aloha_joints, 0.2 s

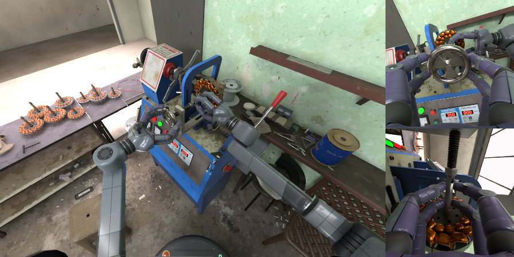R joints 13 36 -41 101 -7 8 35, 720 -21 201, 71 70 6, -13 5 99, 10, tips 22 -15 175, 22 15 175, -22 10 174, -22 -20 176. L joints -17 -8 12 112 -96 59 169, 597 107 196, 71 -70 0, -68 -69 -27, 87, tips 22 51 176, 22 -56 176, -22 -54 176, -22 50 176. Torso joints 700. Camera 130 1 683, 65 1 -76, 2 -100 0
[-0.290, -0.135, 0.216, 1.957, -1.677, 1.032, 2.953, 0.58, 0.022, 0.051, 0.176, 0.022, -0.056, 0.176, -0.022, -0.054, 0.176, -0.022, 0.050, 0.176, 0.223, 0.624, -0.712, 1.762, -0.122, 0.146, 0.609, 0.07, 0.022, -0.015, 0.175, 0.022, 0.015, 0.175, -0.022, 0.010, 0.174, -0.022, -0.020, 0.176, 0.700]

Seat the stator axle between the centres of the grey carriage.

[-0.294, -0.133, 0.216, 1.960, -1.670, 1.030, 2.888, 0.45, 0.022, 0.030, 0.172, 0.022, -0.021, 0.170, -0.022, -0.020, 0.170, -0.022, 0.019, 0.170, 0.217, 0.625, -0.706, 1.771, -0.132, 0.145, 0.598, 0.00, 0.022, 0.011, 0.162, 0.024, -0.018, 0.158, -0.020, -0.013, 0.162, -0.020, 0.023, 0.152, 0.701]
